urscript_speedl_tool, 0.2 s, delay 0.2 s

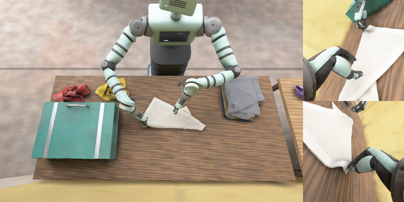R -66 1088 229, 0 97 -25, 89 -12 -44, 0, tips 11 37 104, 17 36 103, 2 47 106. L 161 1040 310, 0 100 -9, 58 7 81, 36, tips 13 -15 105, 17 -63 105, 3 -63 105. Base. Camera 1135, -1 94 33, 100 1 0

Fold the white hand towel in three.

speedl(in_tool([0.000, 0.000, 0.000, 0.00, 0.00, 0.00]), a=5) # right
rq_move(255) # right
set_thumb([0.000, 0.000, 0.000]) # right
set_index([0.000, 0.000, 0.000]) # right
set_middle([0.000, 0.000, 0.000]) # right
speedl(in_tool([0.143, -0.017, -0.006, -0.05, 0.07, -0.01]), a=5) # left
rq_move(141) # left
set_thumb([0.000, 0.000, 0.000]) # left
set_index([0.000, 0.000, 0.000]) # left
set_middle([0.000, 0.000, 0.000]) # left
set_base([0.000, 0.000, 0.00])
